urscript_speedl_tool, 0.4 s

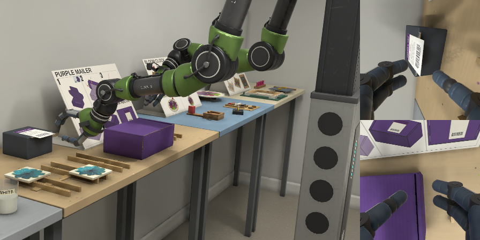R -93 337 1844, -40 91 10, 40 7 91, 33, tips 0 -26 145, 12 25 146, -12 25 147. L -348 387 1513, -83 37 42, 33 93 -17, 33, tips 0 25 145, 12 -24 147, -12 -25 147. Base. Camera 491, 1 21 98, 100 -6 0

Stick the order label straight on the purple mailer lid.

speedl(in_tool([0.000, 0.000, 0.000, 0.00, 0.00, 0.00]), a=5) # right
rq_move(187) # right
set_thumb([0.000, 0.000, 0.000]) # right
set_index([0.000, 0.000, 0.000]) # right
set_middle([0.000, 0.000, 0.000]) # right
speedl(in_tool([-0.003, 0.000, 0.067, 0.00, 0.00, 0.00]), a=5) # left
rq_move(188) # left
set_thumb([0.000, 0.000, 0.000]) # left
set_index([0.000, 0.000, 0.000]) # left
set_middle([0.000, 0.000, 0.000]) # left
set_base([0.000, 0.000, 0.000])
